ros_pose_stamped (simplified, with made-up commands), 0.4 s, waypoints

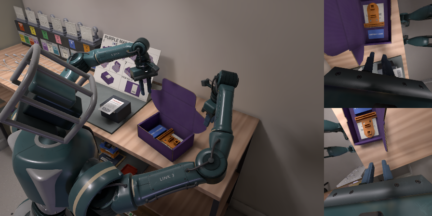R 534 -238 1087, 0 18 -98, 100 0 0, 23. L 493 85 1091, -1 -13 -99, -95 31 -3, 22. Base. Camera -134 -613 1726, 57 54 -61, 70 -71 2
right_pose: {position: {x: 0.5341, y: -0.2376, z: 1.0866}, orientation: {x: -0.704, y: -0.705, z: -0.062, w: 0.066}}
right_gripper: {position: 0.0230}
left_pose: {position: {x: 0.4930, y: 0.0847, z: 1.0907}, orientation: {x: 0.586, y: -0.807, z: 0.051, w: 0.043}}
left_gripper: {position: 0.0220}
base: {forward: 0.0000, left: 0.0000, turn_left: 0.000}

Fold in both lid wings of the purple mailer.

right_pose: {position: {x: 0.5701, y: -0.1959, z: 1.0942}, orientation: {x: -0.705, y: -0.704, z: -0.059, w: 0.066}}
left_pose: {position: {x: 0.5562, y: 0.1070, z: 1.0948}, orientation: {x: 0.690, y: -0.719, z: 0.056, w: 0.066}}
base: {forward: 0.0000, left: -0.0001, turn_left: 0.000}
